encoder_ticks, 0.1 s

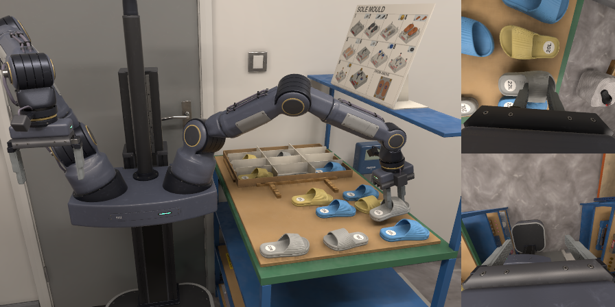R joints -11 12 9 94 -21 82 25, 412 -170 306, 0 0 -100, 0 -100 0, 110. L joints 40 47 -51 60 29 54 103, 289 767 81, 0 23 -97, -7 97 23, 34. Torso joints 527. Base. Camera 1205 80 642, -92 17 -36, 18 98 0
1918,2187,2153,3116,1810,2981,2333,110,2506,2577,1470,2734,2382,2657,3220,34,527,0,0,2048

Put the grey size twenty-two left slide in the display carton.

1918,2187,2153,3116,1811,2981,2333,110,2400,2517,1410,2863,2344,2521,3234,33,527,0,0,2048
